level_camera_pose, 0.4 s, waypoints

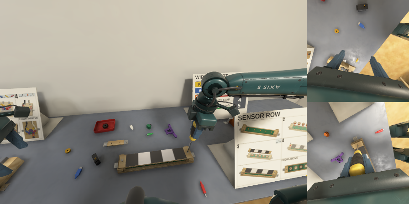R 167 333 273, -3 100 0, -7 0 -100, 29. L -416 307 159, -1 100 0, 42 0 -91, 76. Base. Head -8 34. Camera 519, 0 56 83, 100 0 0
R542583318497600500493500400029 L396577290499600500542500409076 B500500500 E500500

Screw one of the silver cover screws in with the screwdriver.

R542582318498600500505500400000
